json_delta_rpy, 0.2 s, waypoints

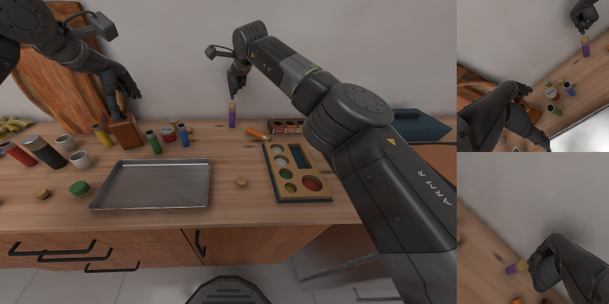R 727 -17 143, 0 0 -100, 98 21 0, 0, tips 22 44 81, 17 48 125, 6 43 74, -10 40 67, -22 38 60. L 527 273 214, 0 0 -100, -100 0 0, 96, tips 15 12 123, 21 -106 124, 4 -106 125, -13 -107 122, -28 -104 102. Base. Head 0 37. Camera 147 2 411, 71 0 -71, 0 -100 0

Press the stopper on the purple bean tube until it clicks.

{"right": {"position": {"x": -0.2, "y": -0.7, "z": -2.1}, "thumb": {"thumb_x": -0.1, "thumb_y": -0.1, "thumb_z": -0.1}, "index": {"index_x": -0.2, "index_y": -0.2, "index_z": 0.1}, "middle": {"middle_x": 0.0, "middle_y": 0.0, "middle_z": -0.1}, "ring": {"ring_x": 0.0, "ring_y": 0.0, "ring_z": -0.1}, "little": {"little_x": 0.4, "little_y": 0.1, "little_z": 0.2}}, "left": {"position": {"x": 0.2, "y": 0.2, "z": -0.1}}, "base": {"forward": 0.2, "left": 0.1, "turn_left": 0.0}}
